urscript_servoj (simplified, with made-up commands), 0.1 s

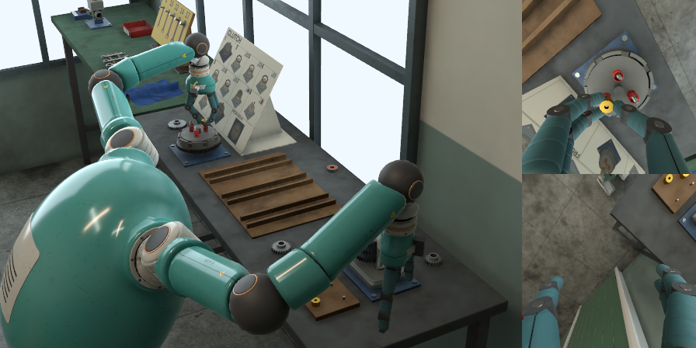R joints 156 109 -99 94 107 -113 -31, 430 -475 225, 1 1 -100, 65 76 1, 126, tips 0 -75 146, 12 74 147, -12 74 147. L joints 143 124 -105 85 -82 99 137, 375 633 107, 0 0 -100, -84 54 0, 10, tips 0 13 146, 12 -14 147, -12 -13 147. Torso joints 330. Base. Camera -108 -1412 1070, 27 83 -49, 94 -33 -4
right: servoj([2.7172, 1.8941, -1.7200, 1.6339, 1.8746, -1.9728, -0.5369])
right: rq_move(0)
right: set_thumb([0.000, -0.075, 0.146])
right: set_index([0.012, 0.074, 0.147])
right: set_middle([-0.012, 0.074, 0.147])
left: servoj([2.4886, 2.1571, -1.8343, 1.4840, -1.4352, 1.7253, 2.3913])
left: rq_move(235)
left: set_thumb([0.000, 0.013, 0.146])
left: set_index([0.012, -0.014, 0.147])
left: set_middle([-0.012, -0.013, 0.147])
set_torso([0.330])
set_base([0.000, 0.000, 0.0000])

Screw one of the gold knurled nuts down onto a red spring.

right: servoj([2.7176, 1.8947, -1.7194, 1.6341, 1.8745, -1.9740, -0.5369])
left: servoj([2.4487, 2.1518, -1.8077, 1.4794, -1.4203, 1.7151, 1.9167])
left: rq_move(255)
left: set_thumb([0.000, 0.003, 0.141])
left: set_index([0.012, -0.005, 0.144])
left: set_middle([-0.012, -0.004, 0.143])
set_base([0.000, 0.000, 0.0001])
